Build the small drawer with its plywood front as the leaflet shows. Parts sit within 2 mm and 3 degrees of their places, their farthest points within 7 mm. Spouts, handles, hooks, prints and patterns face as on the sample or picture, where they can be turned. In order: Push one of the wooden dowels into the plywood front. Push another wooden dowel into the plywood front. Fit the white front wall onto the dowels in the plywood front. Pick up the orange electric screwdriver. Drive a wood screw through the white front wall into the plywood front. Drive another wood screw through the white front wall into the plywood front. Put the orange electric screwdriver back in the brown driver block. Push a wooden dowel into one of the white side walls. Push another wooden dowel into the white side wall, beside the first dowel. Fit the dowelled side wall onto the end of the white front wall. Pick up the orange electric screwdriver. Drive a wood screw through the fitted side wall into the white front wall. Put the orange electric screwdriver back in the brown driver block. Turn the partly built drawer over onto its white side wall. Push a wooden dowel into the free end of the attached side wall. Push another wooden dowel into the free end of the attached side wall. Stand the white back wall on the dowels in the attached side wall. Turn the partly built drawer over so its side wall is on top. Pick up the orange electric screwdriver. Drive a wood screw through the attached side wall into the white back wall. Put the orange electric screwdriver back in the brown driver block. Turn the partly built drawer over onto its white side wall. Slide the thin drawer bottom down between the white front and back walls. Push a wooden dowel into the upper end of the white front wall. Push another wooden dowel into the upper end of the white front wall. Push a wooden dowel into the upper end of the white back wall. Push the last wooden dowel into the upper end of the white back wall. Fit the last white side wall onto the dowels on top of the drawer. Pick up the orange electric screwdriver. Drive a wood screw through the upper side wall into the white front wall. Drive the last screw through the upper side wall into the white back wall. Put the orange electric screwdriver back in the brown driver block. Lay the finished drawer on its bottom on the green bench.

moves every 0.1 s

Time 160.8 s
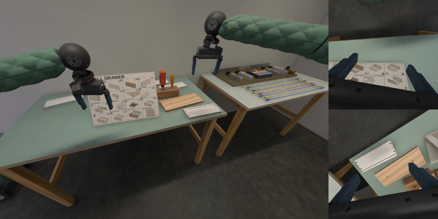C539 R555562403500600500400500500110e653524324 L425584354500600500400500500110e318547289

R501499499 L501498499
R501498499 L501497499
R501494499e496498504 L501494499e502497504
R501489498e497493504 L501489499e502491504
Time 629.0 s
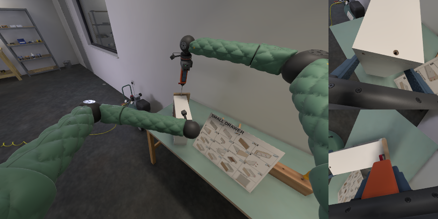C539 R534587441500600506500494600042e623535347 L532643383499566575600500501100e408592356

R499504499
R499507499
R499510499
R499512500
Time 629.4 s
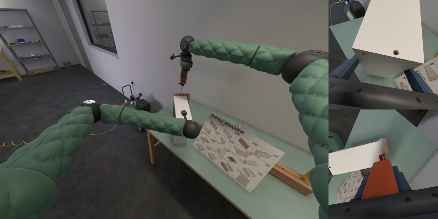C539 R534587442500600507500493600042e623536348 L532643384499566575600500501100e408592356

R499514500
R499515500
R499516500
hold
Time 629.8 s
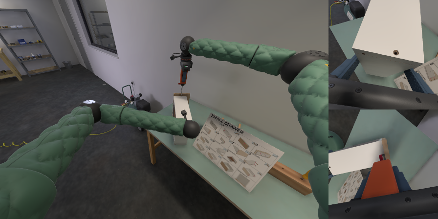C539 R534588442500600506500494600042e623536348 L532643385499566575600500501100e408592357

R499516500
hold
R498516500500500500500
hold
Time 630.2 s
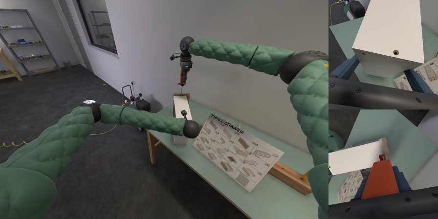C539 R534588443500600506499494600042e623536349 L532643385499566575600500501100e408592357

hold
hold
R499515499
R499515499
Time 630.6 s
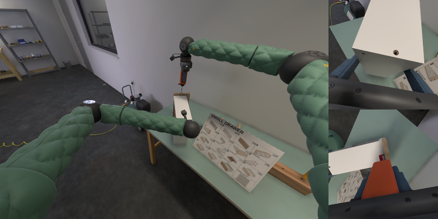C539 R534588442500600506499494600042e622536349 L532643385499566575600500501100e409592357

R499515499
R499515500
R499515500
R499515499
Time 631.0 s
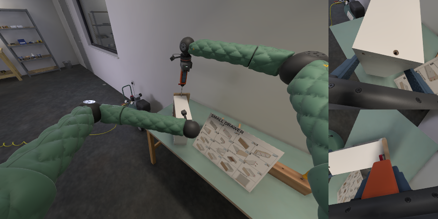C539 R534589443500600506499494600042e622537349 L532643385499566575600500501100e408592357

R499516499
hold
hold
hold
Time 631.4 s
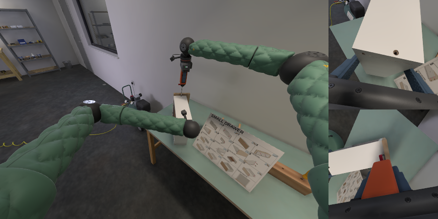C539 R534589443500600506499494600042e623537349 L532643385499566575600500501100e409592357

R499515500
R499516499
hold
hold
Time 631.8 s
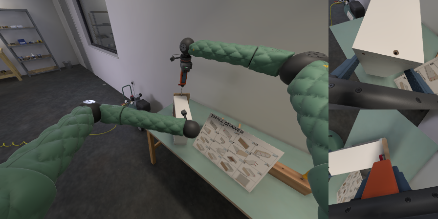C539 R534590442500600506499494600042e623537349 L532643385499566575600500501100e409592357

R499515500
R499515500
R498516500
hold
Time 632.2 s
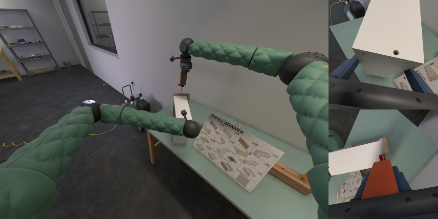C539 R534590443500600506498494600042e622537349 L532643385499566575600500501100e408592357

hold
R499516499
hold
hold
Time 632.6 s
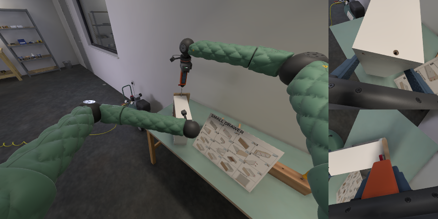C539 R534590443500600506498494600042e623537349 L532643385499566575600500501100e408592357

hold
R499516499
hold
hold
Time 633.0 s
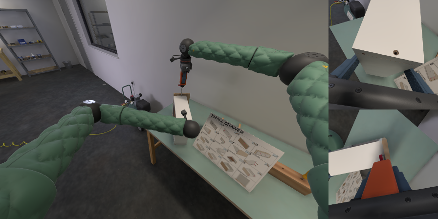C539 R534591443500600506498494600042e623537349 L532643385499566575600500501100e408592357

R499516500
hold
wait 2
R499509499
R499501498
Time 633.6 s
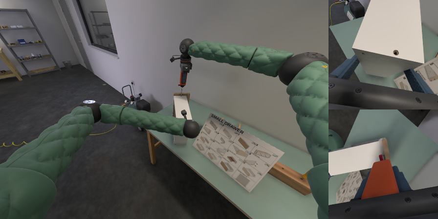C539 R534590443500600506498494600042e623537349 L532643385499566575600500501100e409592357

R499494498
R499488497
R498487496
R498491496
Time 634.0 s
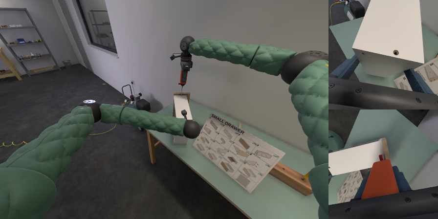C539 R534588441500600506500494600042e623536346 L532643383499566575600500501100e408591355

hold
hold
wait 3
R498498498
hold
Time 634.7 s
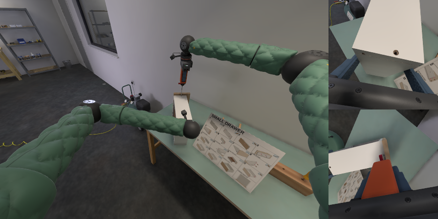C539 R534587441500600506499494600042e623536346 L532643383499566575600500501100e408591355

hold
R499498498
hold
R499494497
R500487496
R505484491
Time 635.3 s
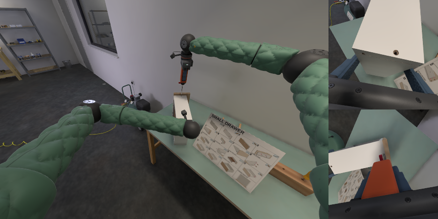C539 R534585440500600506499494600042e624535346 L532643383499566575600500501100e408591355

R514490482
R525495473499500500500
R534497465
R537497461
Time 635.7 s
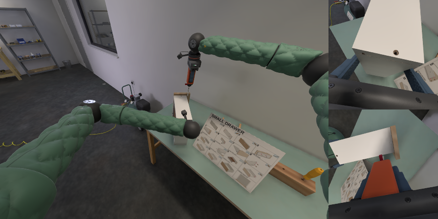C539 R546584428500600506499494600042e636535339 L532643383499566575600500501100e409591355

R538497459
R538497459e534503473
R537497460499500499500
R537497459
